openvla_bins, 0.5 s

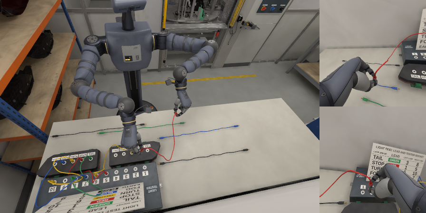R -90 205 671, 31 72 62, -16 68 -71, 1, tips 14 36 124, 16 59 126, 7 45 64, -10 43 56, -22 41 51. L 98 39 813, -34 73 59, -66 -63 40, 0, tips 13 -37 124, 16 -59 126, 6 -45 63, -10 -43 56, -22 -41 51. Base. Camera 908, 6 -60 -79

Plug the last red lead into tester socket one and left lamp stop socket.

133 148 139 140 184 122 0 128 128 128 128 128 128 128 128 128 128 128 128 128 128 128 111 168 118 93 103 151 0 129 127 127 128 129 127 128 128 128 128 128 128 128 128 128 128 128 128
